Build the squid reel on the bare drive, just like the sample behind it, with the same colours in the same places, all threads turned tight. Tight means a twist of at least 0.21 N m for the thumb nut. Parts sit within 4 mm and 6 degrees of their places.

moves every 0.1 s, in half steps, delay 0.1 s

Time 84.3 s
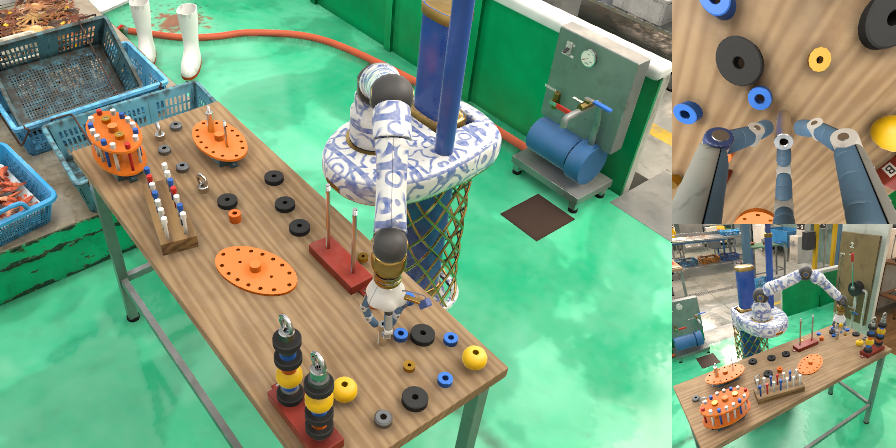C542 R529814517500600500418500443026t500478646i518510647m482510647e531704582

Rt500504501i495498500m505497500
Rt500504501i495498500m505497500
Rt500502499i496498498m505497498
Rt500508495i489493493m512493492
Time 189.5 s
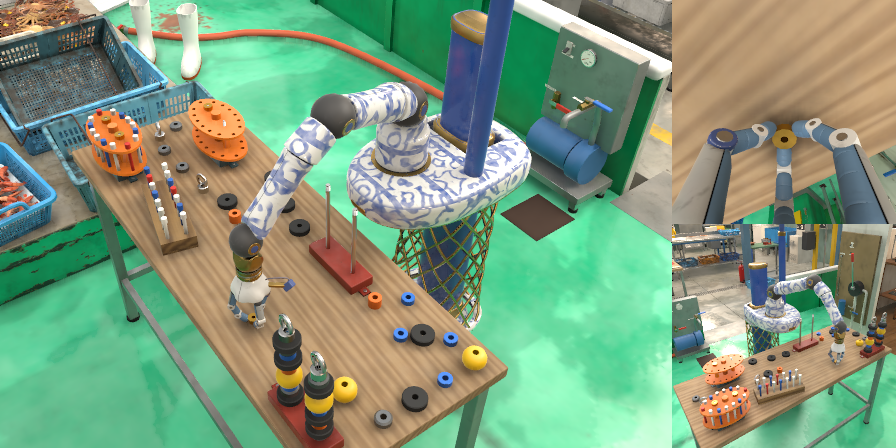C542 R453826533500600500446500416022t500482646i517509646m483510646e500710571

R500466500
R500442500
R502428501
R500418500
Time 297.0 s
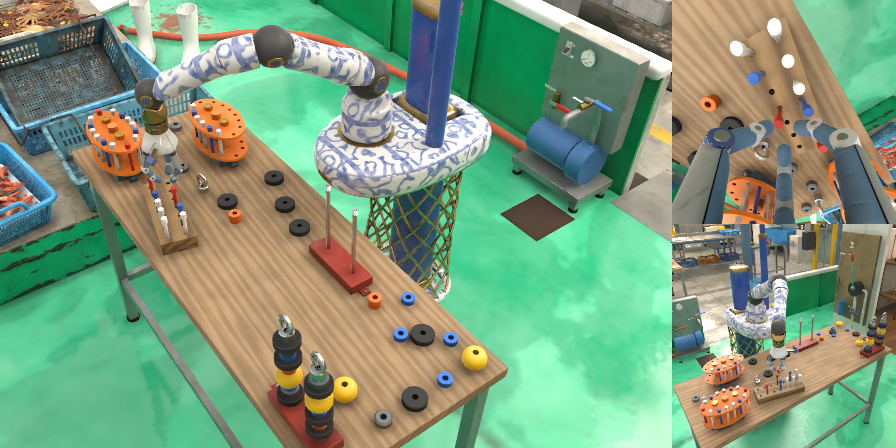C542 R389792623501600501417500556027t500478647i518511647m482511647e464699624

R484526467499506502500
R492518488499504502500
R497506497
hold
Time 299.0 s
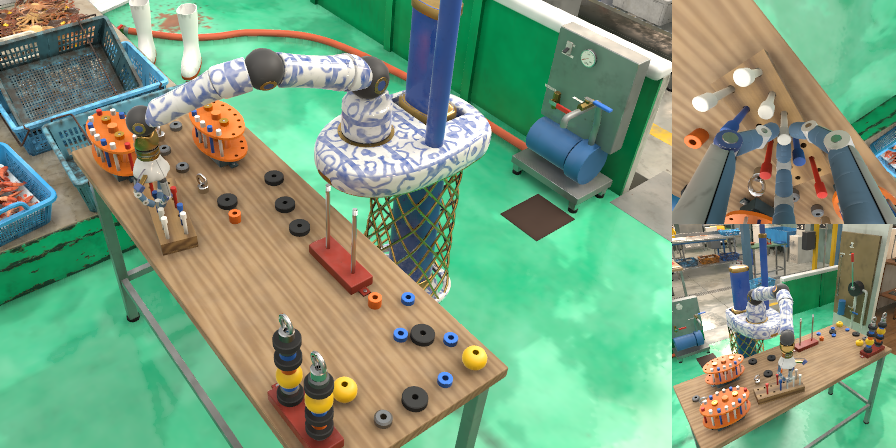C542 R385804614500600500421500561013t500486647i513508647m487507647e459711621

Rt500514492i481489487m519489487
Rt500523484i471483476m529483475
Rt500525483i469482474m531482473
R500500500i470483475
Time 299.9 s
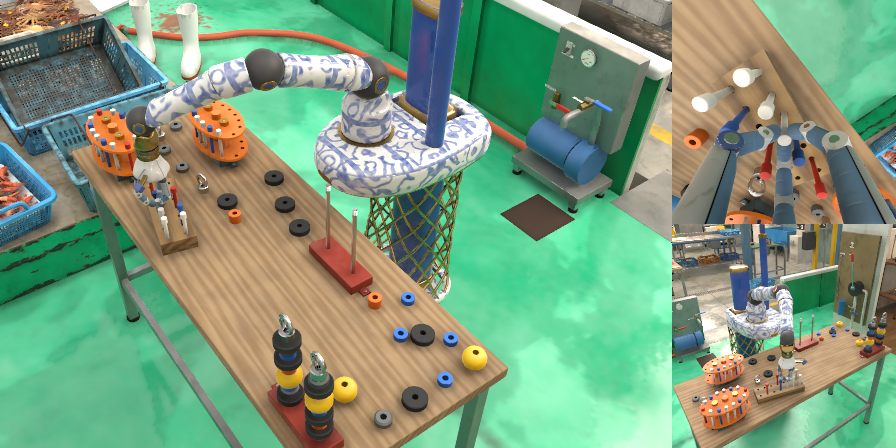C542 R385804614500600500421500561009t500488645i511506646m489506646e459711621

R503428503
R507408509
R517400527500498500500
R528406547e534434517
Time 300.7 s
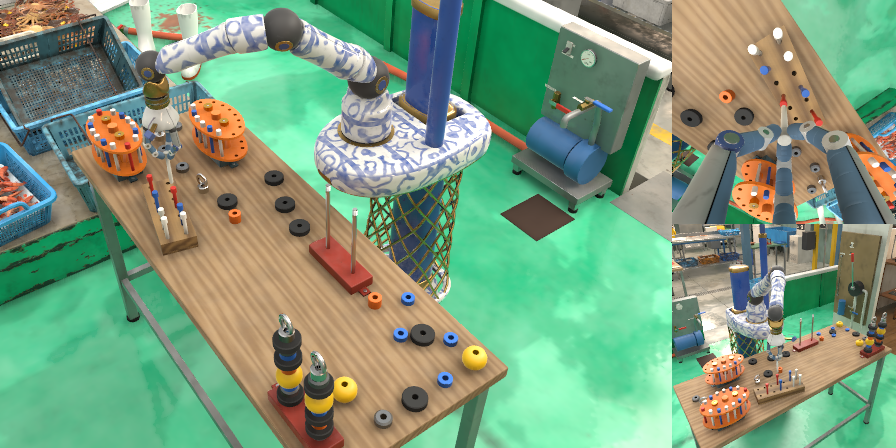C542 R394774630500600500419500559009t500488645i511506646m489506646e471689627

R558478597501496498500e540446539
R560482600501496498500
R560484600503496499500
R560486600503496499500t500523485i469484475
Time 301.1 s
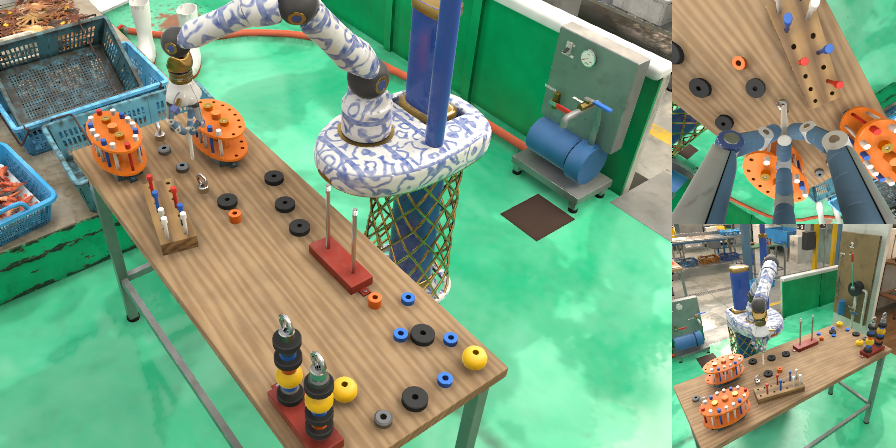C542 R407769650500600499418501557009t500488645i511506646m489506646e479677636

R560486598501496498500
R560486600501496498500
R558486599503496499500
R558486599503496499500
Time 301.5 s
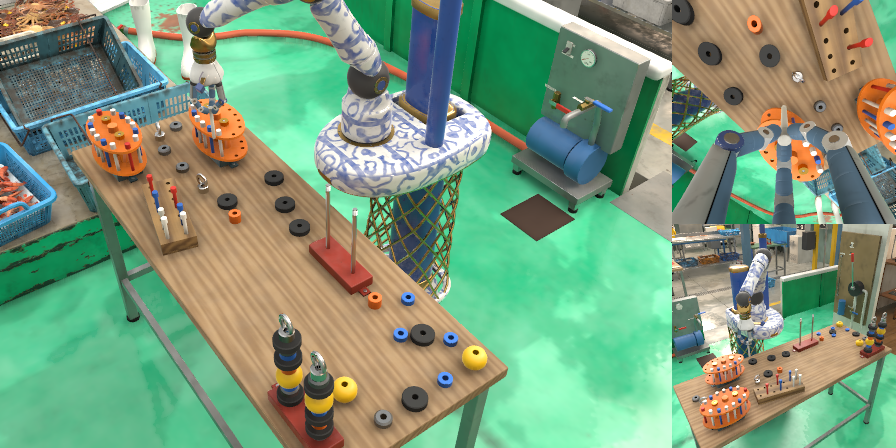C542 R419766670500600499416500554009t500488645i511506646m489506646e487668646

R557486594501496498500
R553490588501496498500
R540504565
R523518538503498499500
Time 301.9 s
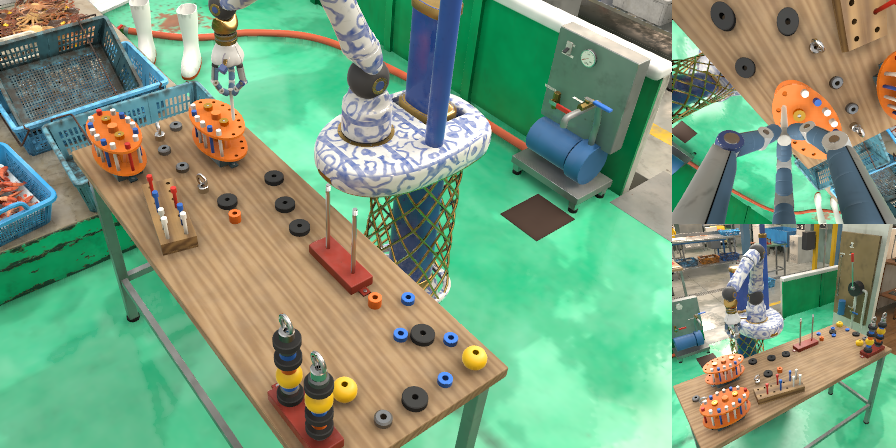C542 R431764689500600499414501552009t500488645i511506646m489506646e493664656

R508516517
R502506505
hold
R500500500
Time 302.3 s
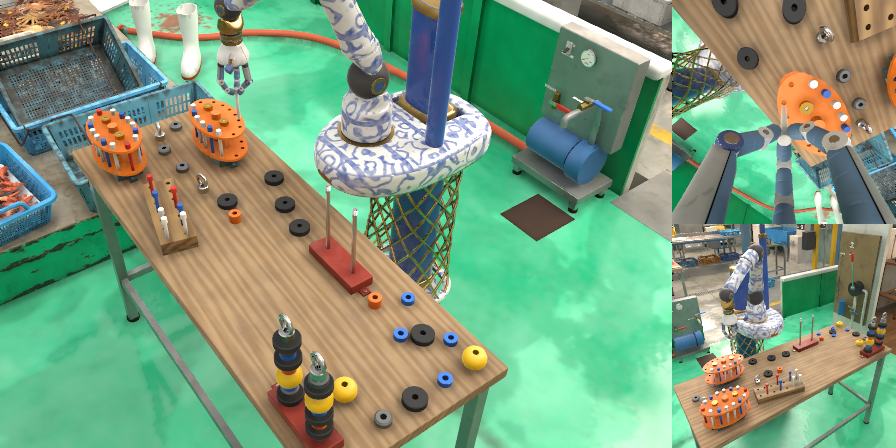C542 R433767692500600500414500551009t500488645i511506646m489506646e493663657

hold
hold
hold
R498514499501500498500
R496530498503500497500
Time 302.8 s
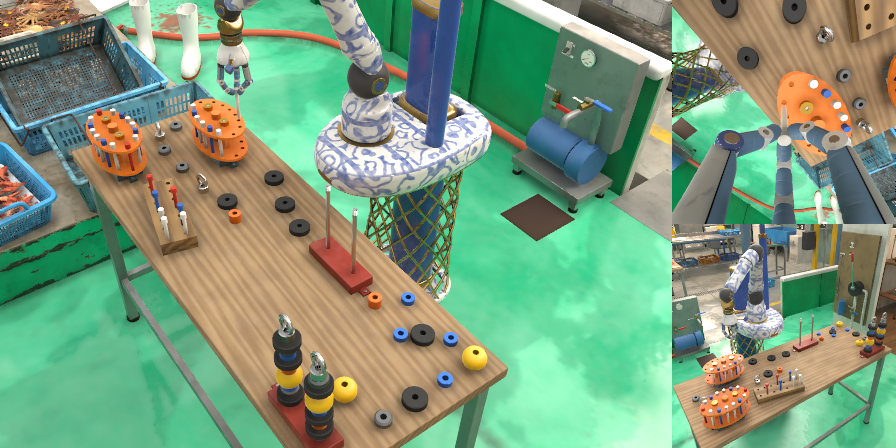C542 R433767692500600500414500551009t500488645i511506646m489506646e493664657

R496538498
R498538499503500499500e473516482
R502544501503500499500e470518485
R501554498
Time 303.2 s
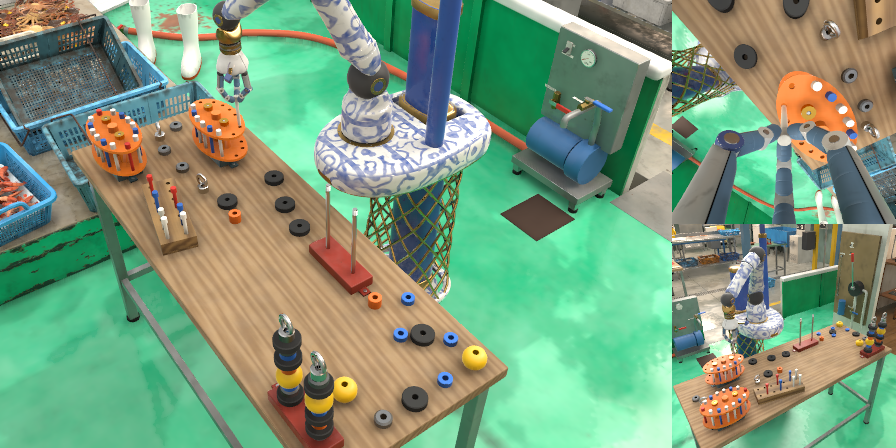C542 R432774692502600502414501551009t500488645i511506646m489506646e488666654

R502564501
R503568503
R501560503
R502546501
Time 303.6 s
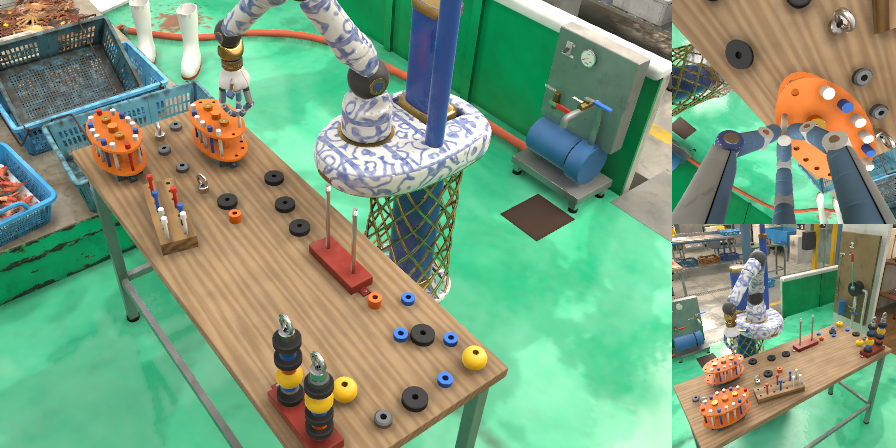C542 R432787692503600503414501551009t500488645i511506646m489506646e479671653

R502534501
R502524501t500518490i475488483m524485482
R500514500t500506497i491495495m509494495
Rt500499500i501500500m499500500
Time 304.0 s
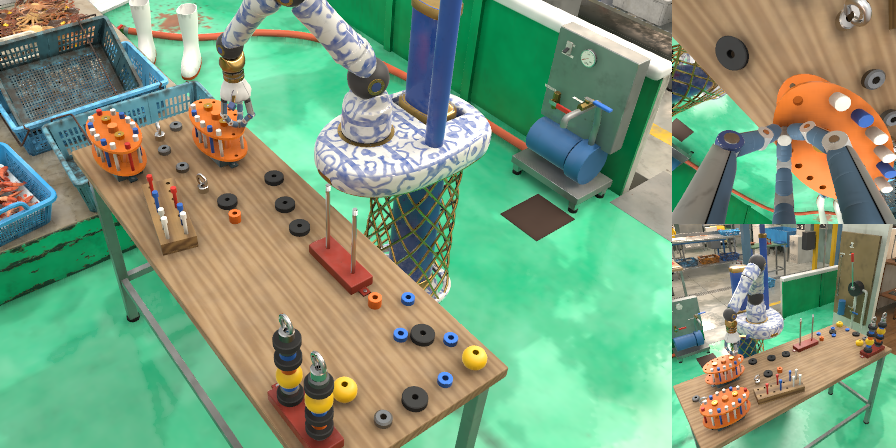C542 R432795692502600503414501551009t500488645i511506646m489506646e474674654

Rt500499500i501501500m499501500
Rt500499500i501501500m499501500
Rt500498500i502501500m499501500
Rt500494500i505503500m495503500
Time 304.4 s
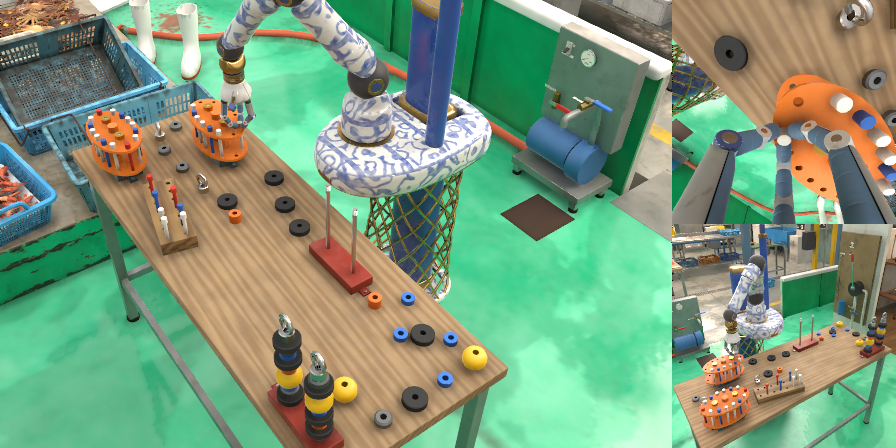C542 R432795692502600502414501551013t500486646i513507646m487507646e474674654

Rt500492500i506504501m493504500
Rt500491501i507504501m493504500
R500500500t500495501i507504502m494504501
Rt500500501
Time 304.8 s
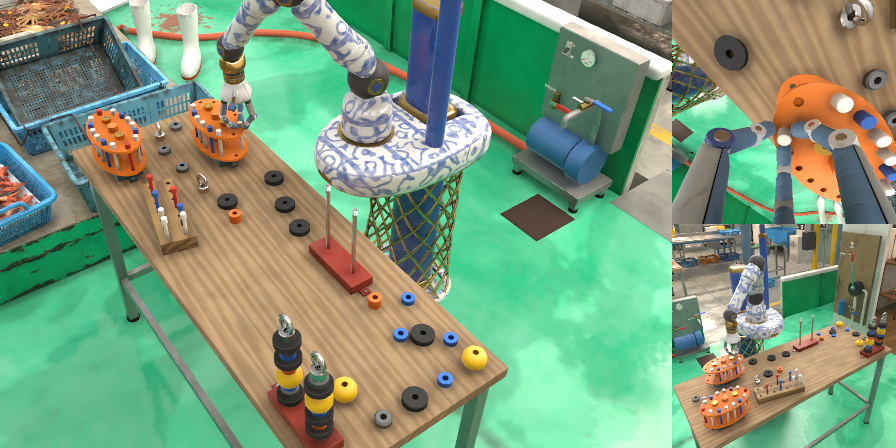C542 R433795692502600503414501551024t500478646i516509645m482510646e474674654

Ri506504502m499501500
hold
Ri505503502
Ri505503503m501499501
R500498500
R498484499m502499500
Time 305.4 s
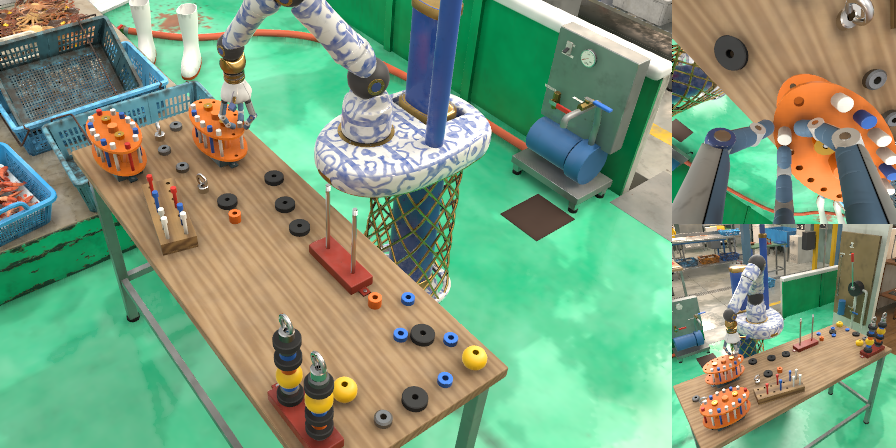C542 R433795692502600502414501551029t500478647i519511646m480512646e474674654

R495468496
R483454478i499500500
R467452455497500501500i496498499
R452472434
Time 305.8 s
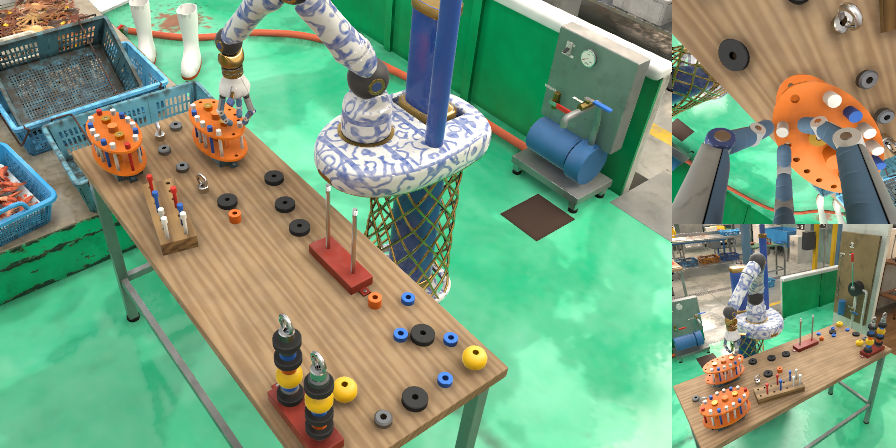C542 R431789690502600503414500551030t500478647i523513648m481511647e478672653

R443496421497500501500i497498499
R438508412
R436510411497500501500e476532455
R437510414e476534455
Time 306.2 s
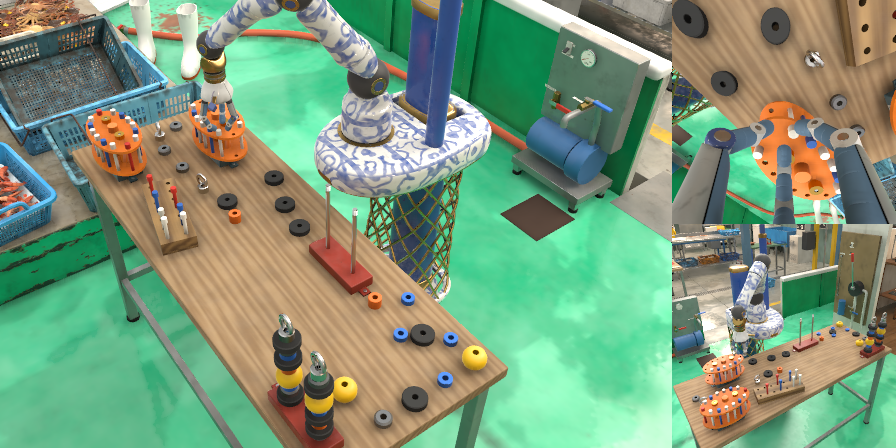C542 R420786675502600501414501551028t500478647i519511647m481511647e477675646

R437512414e476536459
R437510414e475536463
R437510414497500503500e476540464
R438510412e476542466
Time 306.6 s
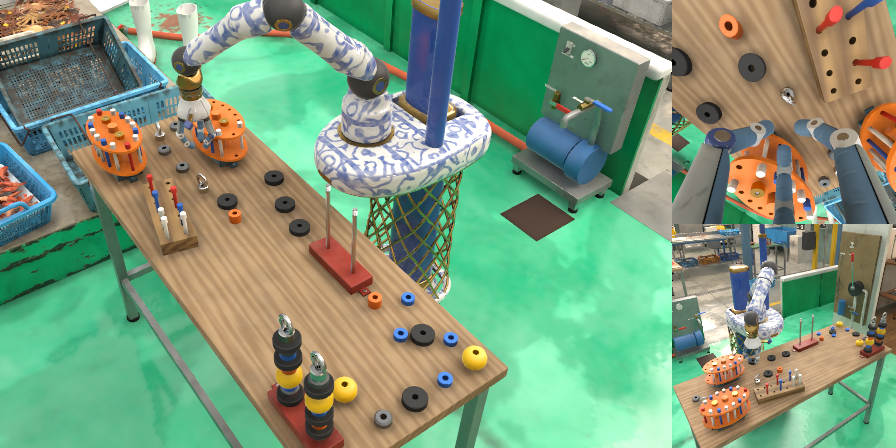C542 R407789657502600501414501551027t500478647i519511647m481511647e471683637

R439512413
R439510413
R439510415
R440512417
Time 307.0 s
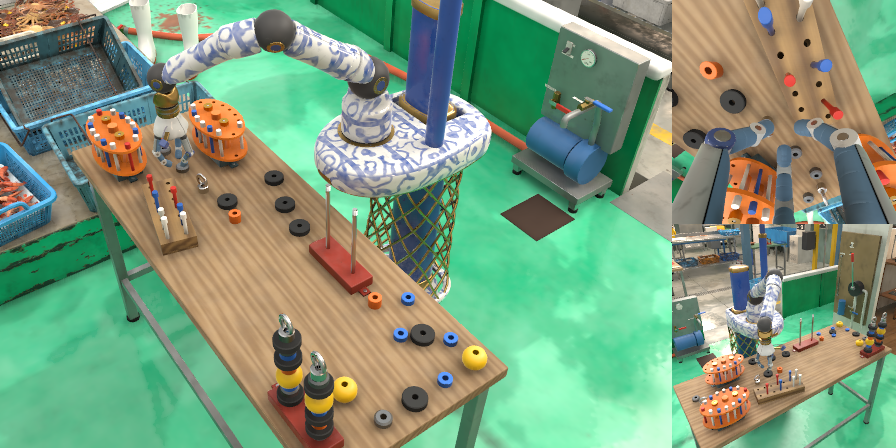C542 R393791639501600500414501552027t500478647i519511647m481511647e465693630

R445516426
R461522448
R480526472
R491518490
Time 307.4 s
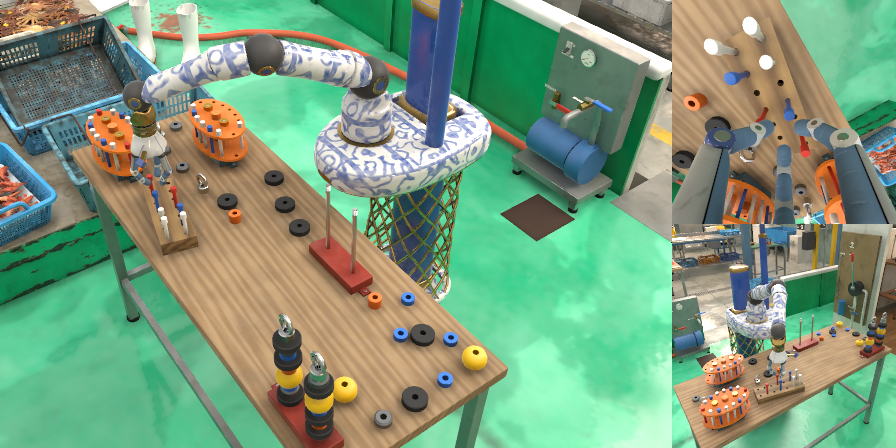C542 R382794624501600501414501552027t500478647i519511647m481511647e459705626

hold
hold
hold
R500500500
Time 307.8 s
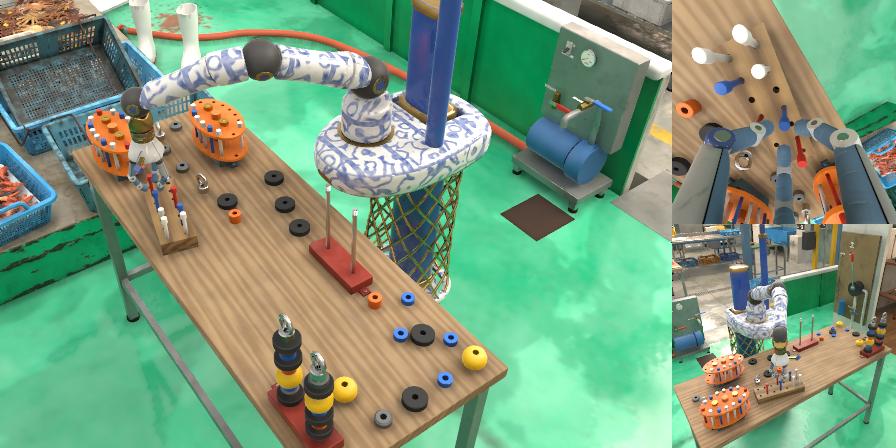C542 R381796623501600500414500552027t500478647i519511647m481511647e458707626

hold
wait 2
R500514500t500503499i496498499m502498499
R500528500t500506497i492496496m507496497
R499536502t500502499i497499499m502499499
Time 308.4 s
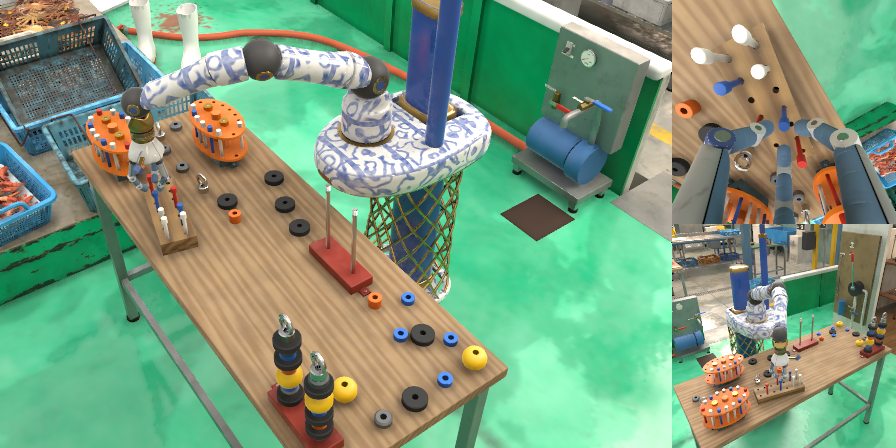C542 R381797623500600500414500552026t500479647i518511647m482511646e457708626

R499532502t500499501i501501501m499500501
R500522500
hold
hold
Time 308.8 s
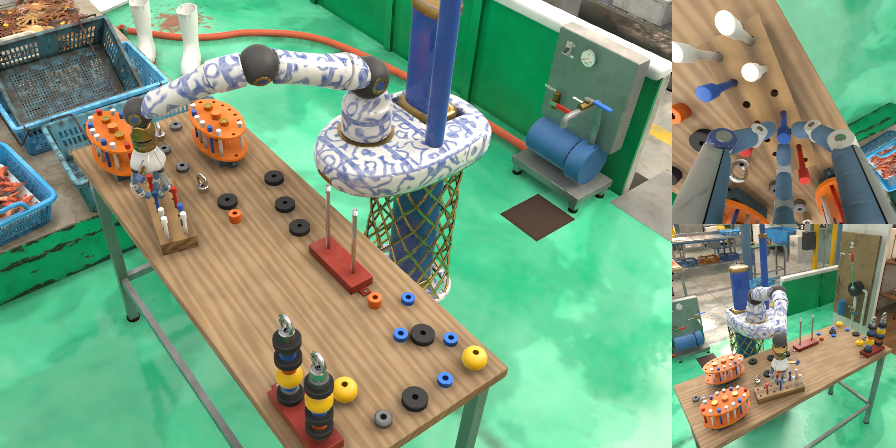C542 R381804623500600500414500552022t500480646i516510646m483509646e456711626

Rt500503500i498498500m502499500
Rt500506500i496497500m504498500
Ri495497500
Rt500505500i495497500m504498500
Rt500505500i495497500m504498500
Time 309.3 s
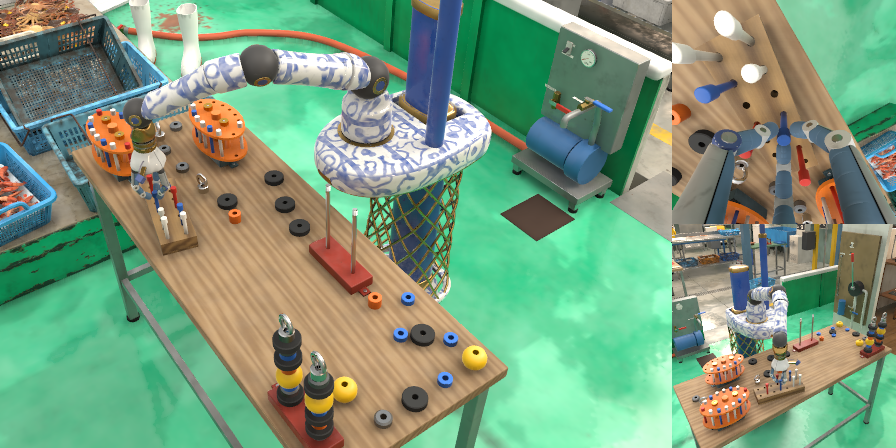C542 R381804623500600500414500552015t500485647i514508647m486508647e456711626

Rt500501499i498499499m501500499
Rt500510494i486492491m513493492
Rt500520488i475485481m525486482
Rt500526483i468482472m532482474
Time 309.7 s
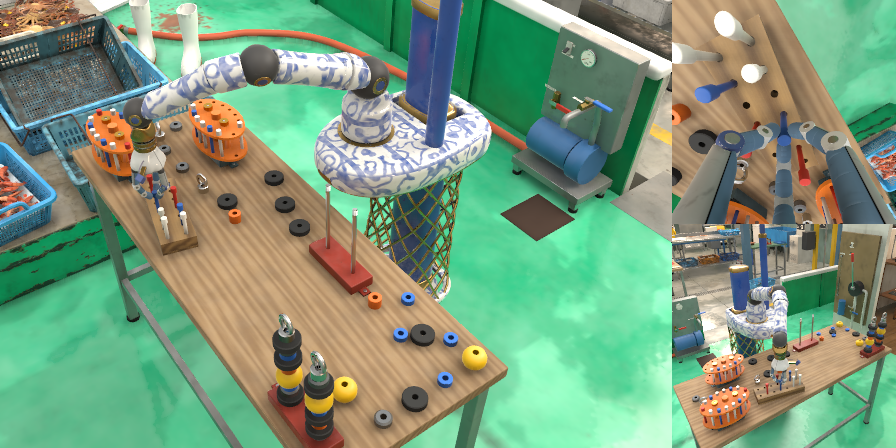C542 R381804623500600500414500552011t500487646i511507647m487507646e456711626

Ri469482474
Ri469483474m530482475
hold
hold
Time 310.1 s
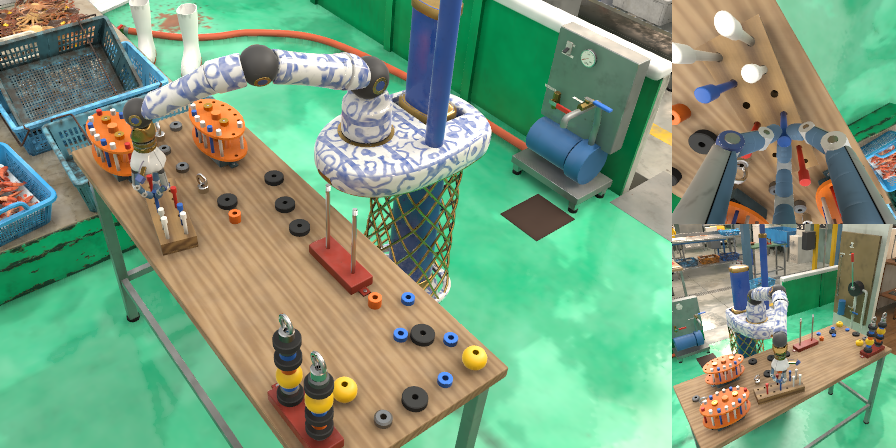C542 R381804623500600500414500552009t500489645i510506646m488507645e456711626

R500480500
R502458501
R504432506500498500500
R510418517501496498500
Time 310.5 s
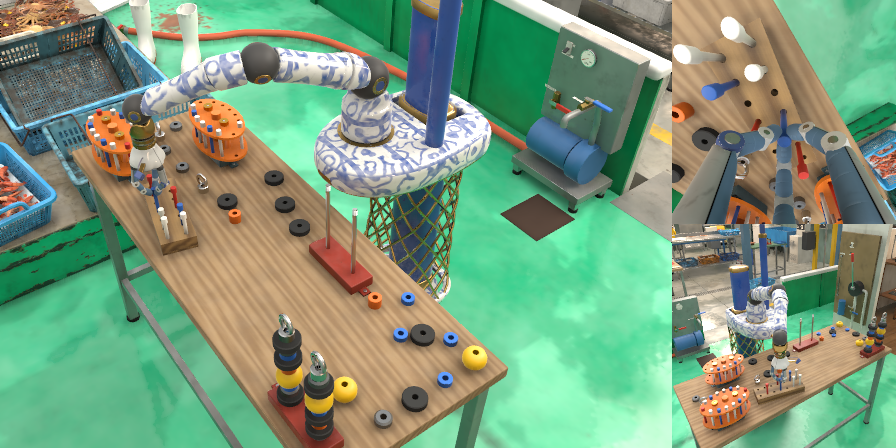C542 R381800623500600500414500552009t500489645i510506646m488507645e457709626

R527424544501490498500e529440513
R544442571500486500500e538430518
R553454584500482500500
R555460589500480500500
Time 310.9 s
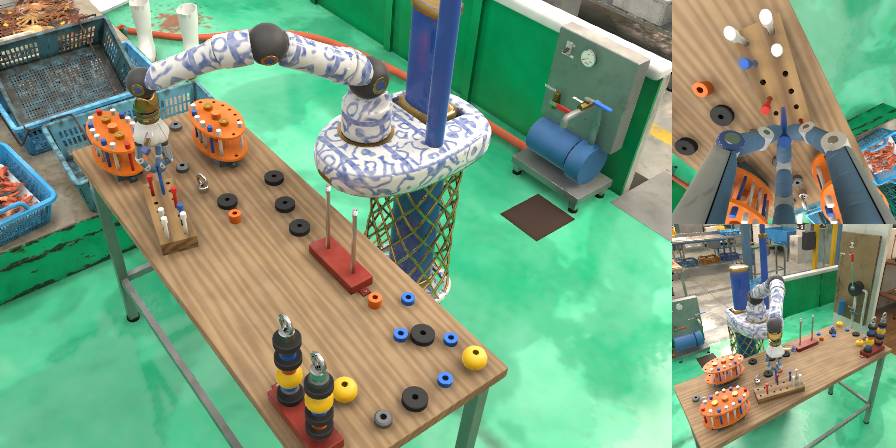C542 R386785631500600500411500546009t500489645i510506646m488507645e463696629

R555462591501480498500
R556462592501480498500
R557462590501480498500
R557462590503480499500
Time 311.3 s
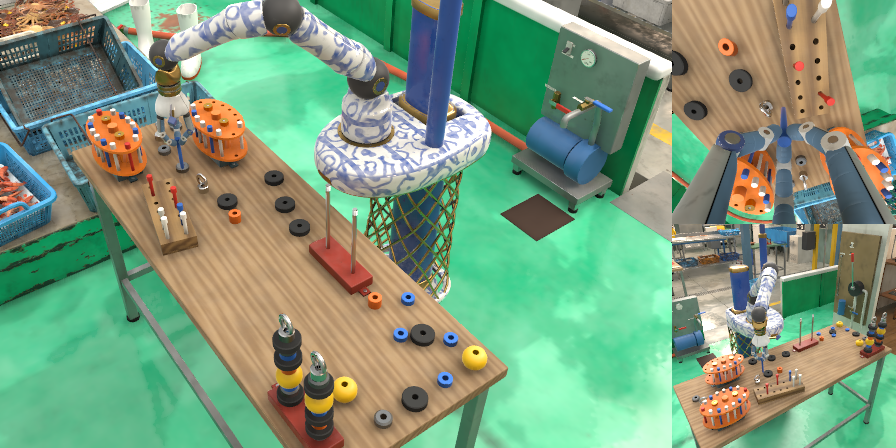C542 R398777649500600499405500533009t500489645i510506646m488507645e471682638

R556462592503480499500
R556466592501480498500
R556468594501480498500
R556472594501480498500
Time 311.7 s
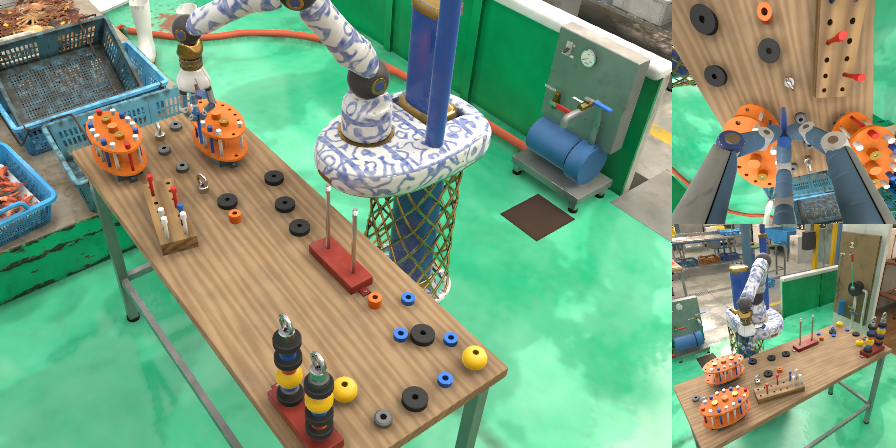C542 R410770668500600499402500519009t500489645i510506646m488507645e480672648

R558476592503480499500e534474537
R560482593503480499500
R557488590501480498500
R552496586501482498500
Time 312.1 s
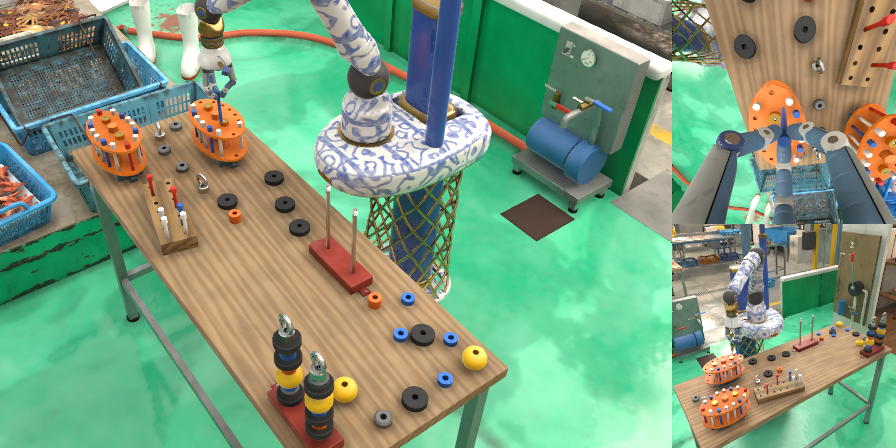C542 R422765687500600499400500504009t500489645i510506646m488507645e488666657

R538510564501488498500
R522520535503492499500
R509518515
hold
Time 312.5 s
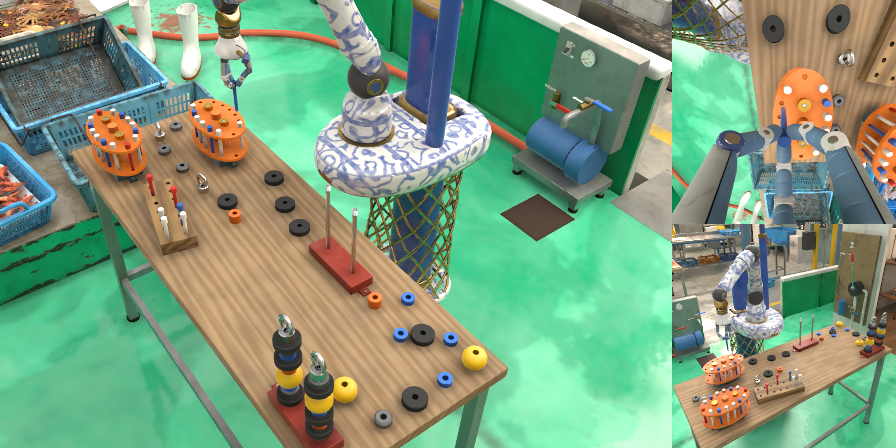C542 R431766700500600499400500494009t500489645i510506646m488507645e490664662

hold
hold
hold
R499514497
R499528497501500498500
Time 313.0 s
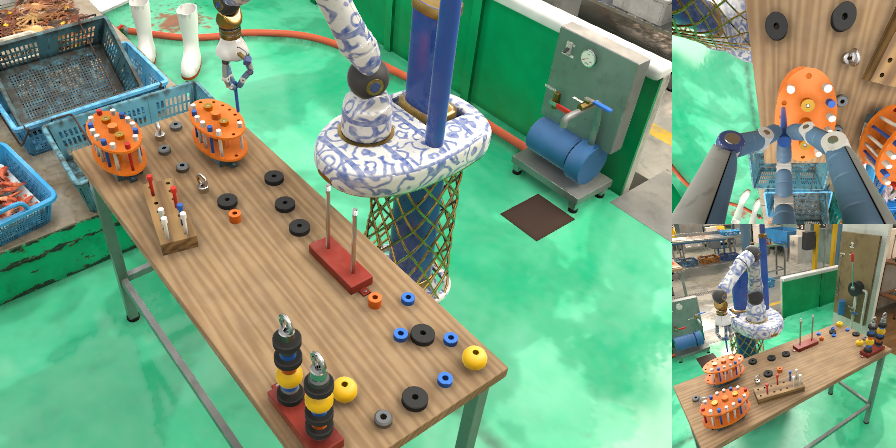C542 R431767701501600500400501493009t500489645i510506646m488507645e490665662

R499536497
R500538500
R502544501
R502552501t500523485i469484474m530481475
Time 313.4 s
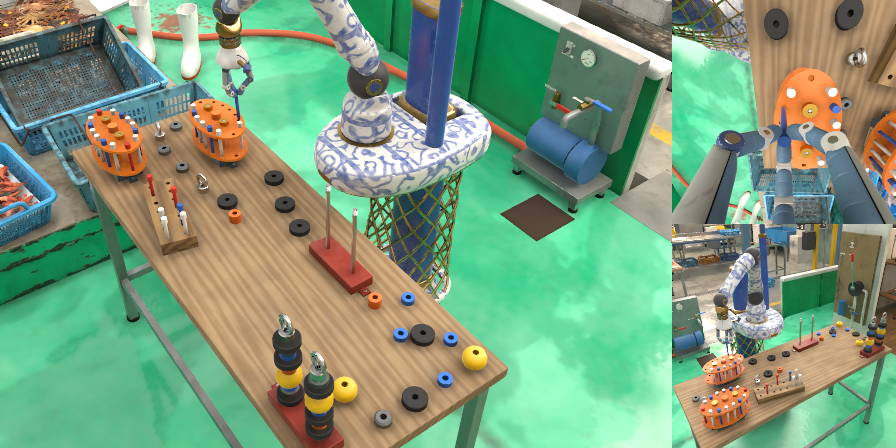C542 R431774700502600500400502493009t500489645i510506646m488507645e485667662

R500564500
R502568501
R501558503
R502544501
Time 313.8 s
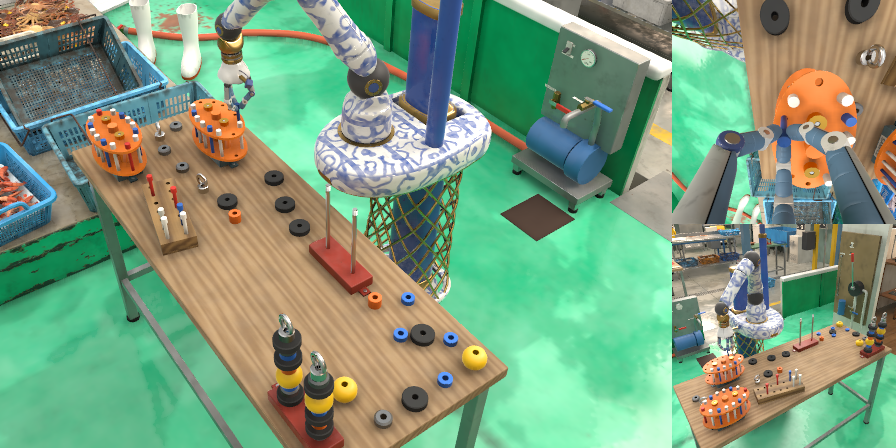C542 R431787700502600500400502493009t500489645i510506646m488507645e478671662

R502532501
R502524501t500518489i475487482m524485482
R501512503t500506497i491495495m509495495
R502504501t500499500i501500500m499500500
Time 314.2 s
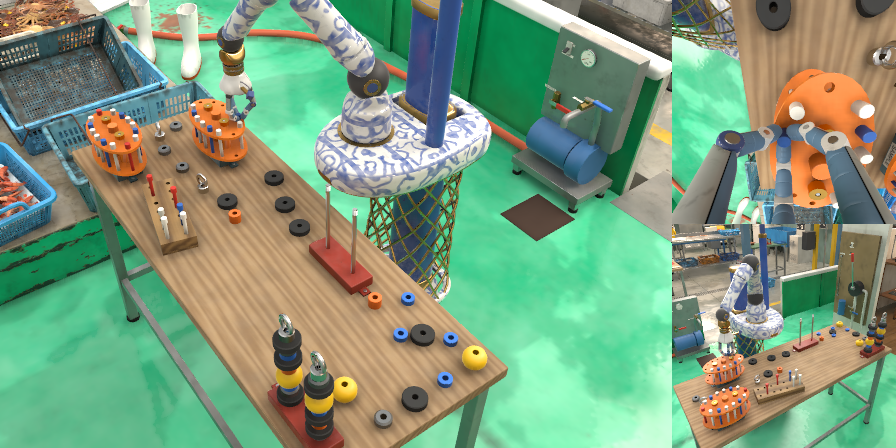C542 R431794700501600500400501493009t500489645i510506646m488507646e473674663

Rt500499500m499500500
Rt500498500i501501500m499500500
Rt500498500i501501500m499500500
Rt500494500i505503500m496502500
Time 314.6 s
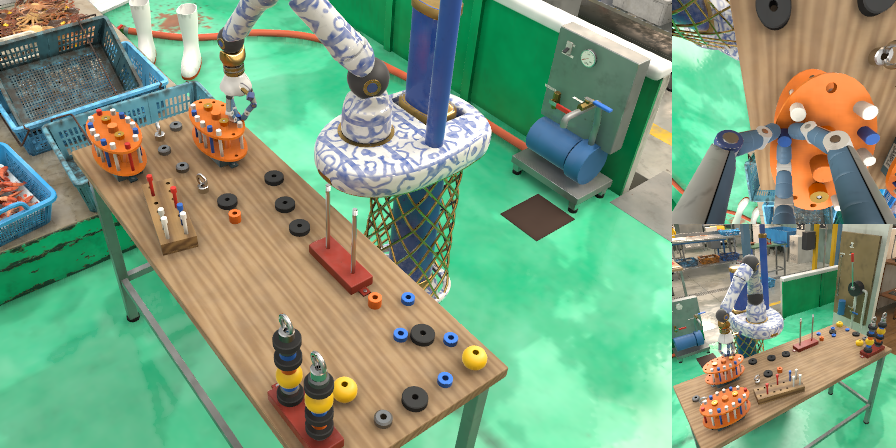C542 R431795700501600500400501493013t500486646i512507646m486508646e473674663

Ri507503500m494503500
Rt500495500i507503500m496502500
Ri503502500m499501500
Ri501501500
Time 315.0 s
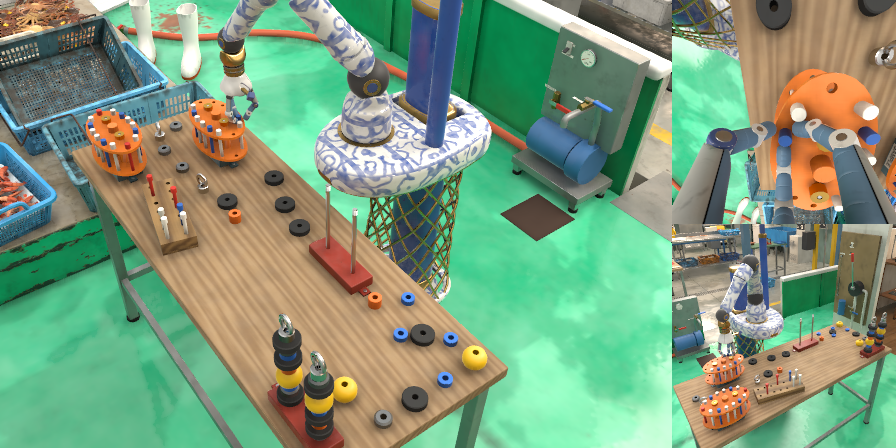C542 R431795700501600500400501493025t500481646i518510646m481511646e473674663

Rt500499501
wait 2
R498482499
R496462494
R487450470e527484472
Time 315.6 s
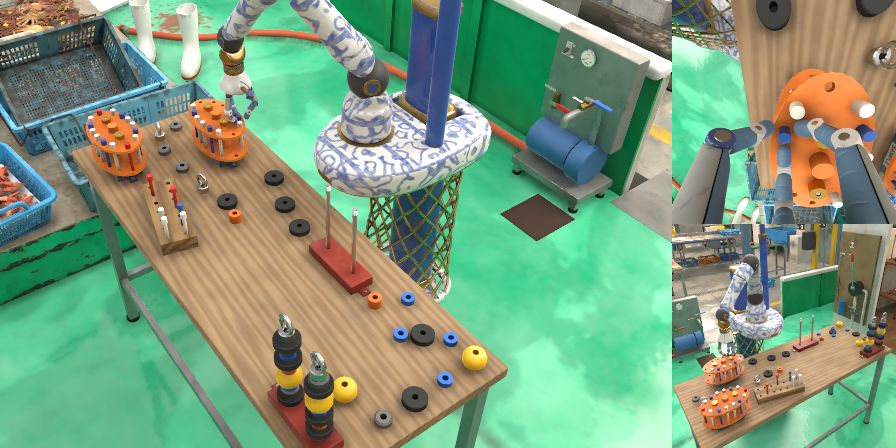C542 R431793700501600500400501493027t500479647i519511646m482511646e474674663

R474454443
R462474416
R457496403
R455508396
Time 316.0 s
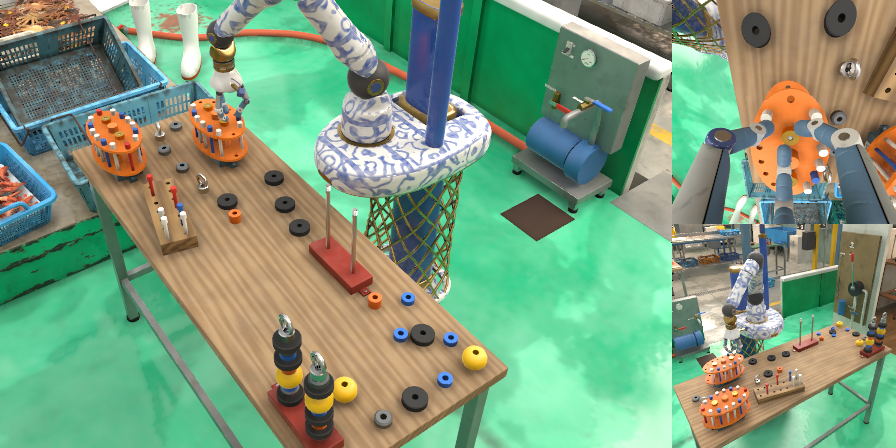C542 R425785687501600501400501493027t500479647i519511646m482511646e478671656

R454510395499500502500
R454510395
R455510396
R455510396
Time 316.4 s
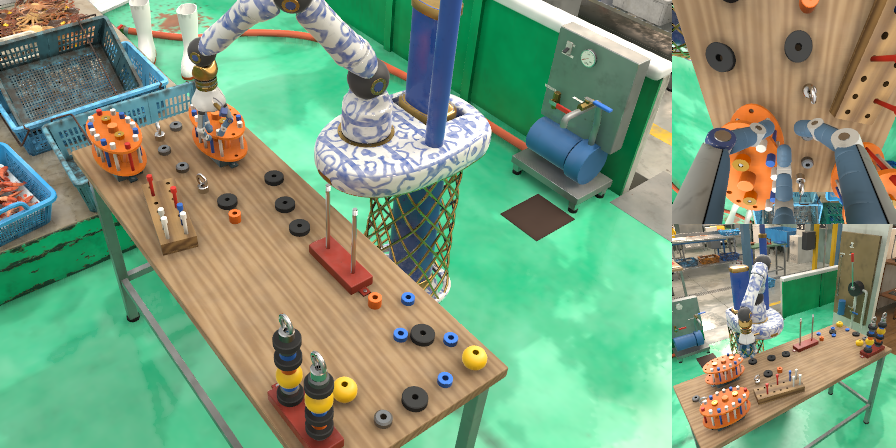C542 R415787666501600501400501494027t500479647i519511646m482511646e476675647

R455508396
R455508398
R454508395
R455510396e482542451
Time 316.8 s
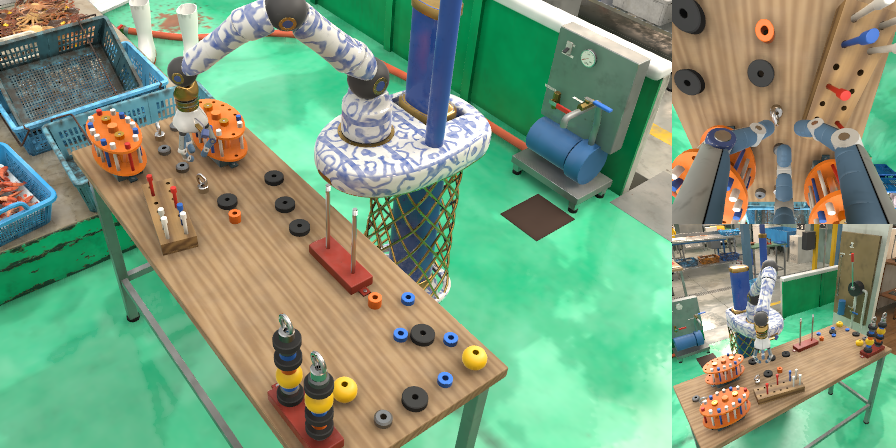C542 R406789644501600501400501494027t500479647i519511646m482511646e473681637

R455510396497500501500e481546453
R455510398
R455508398
R456510400
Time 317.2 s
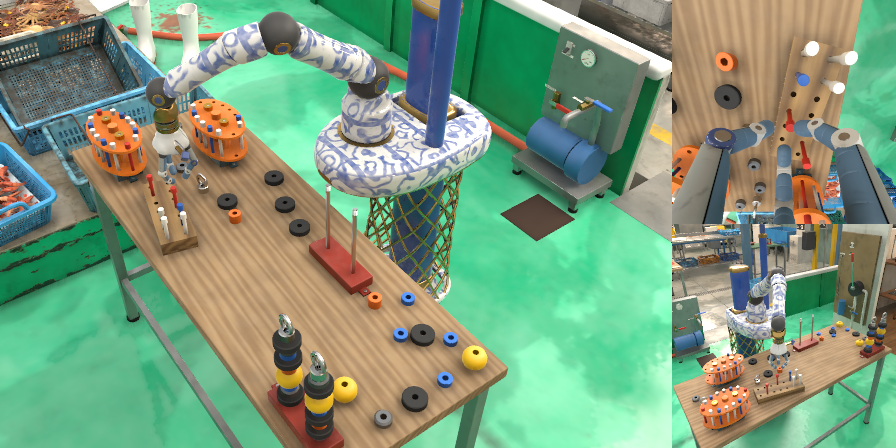C542 R396791623501600501400501494027t500479647i519511646m482511646e469691627

R461514407
R471522435
R483526464
R493518486
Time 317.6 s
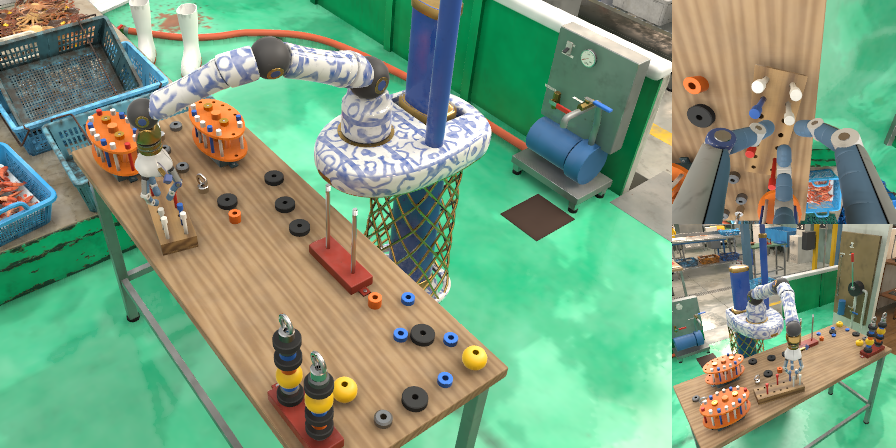C542 R389795606501600501400501494027t500479647i519511646m482511646e463703621

hold
R500500500
hold
hold
hold
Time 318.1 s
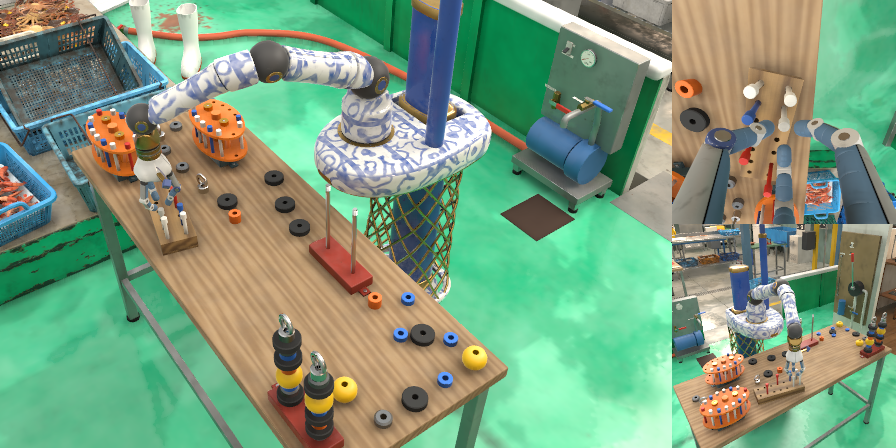C542 R388796605500600501400501494027t500479647i519511646m482511646e462705621

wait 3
R498514504t500502499i499499500m501499500
R500530504t500506498i495497498m505497498
R499538502t500502500i500499500m501499500
R500532500t500504499i495497498m505497498
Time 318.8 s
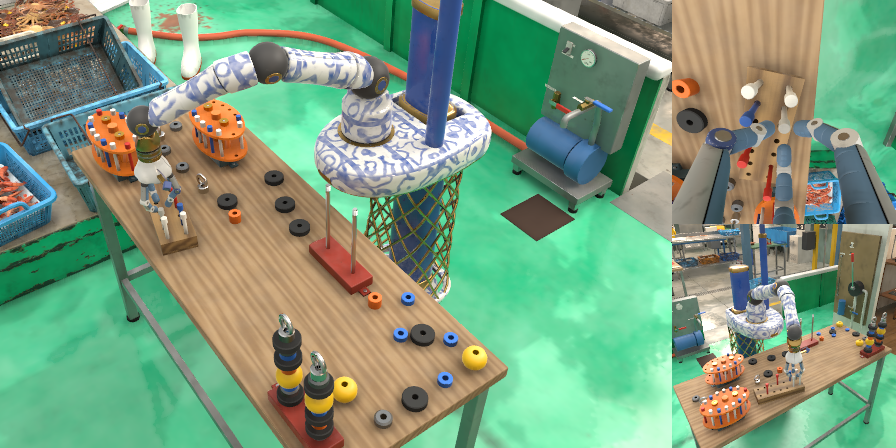C542 R388799606500600501400501494023t500481646i518510646m483510646e462707621

R500520500t500497501i501501501m498501501
hold
Rt500497501
Rt500502500i500500501m501500501
